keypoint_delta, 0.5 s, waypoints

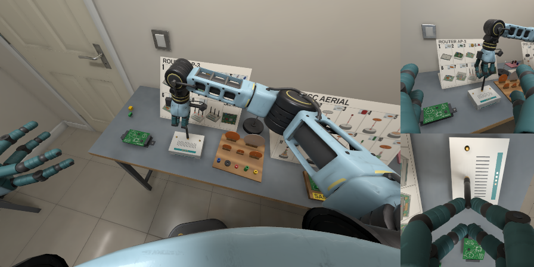R -76 458 377, -8 100 1, -16 0 -99, 3, tips 18 -9 131, 19 11 131, -19 7 130, -19 -6 130. L -339 277 167, 59 7 80, 80 -7 -59, 112, tips 19 66 131, 19 -66 131, -19 -66 131, -19 66 131. Base. Camera 1457, 0 81 58, 100 0 0

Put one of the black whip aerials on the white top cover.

R507501505530499499501499539t500504499i500494498m500497498r500504498 L500500500501500500501499500 B500500500
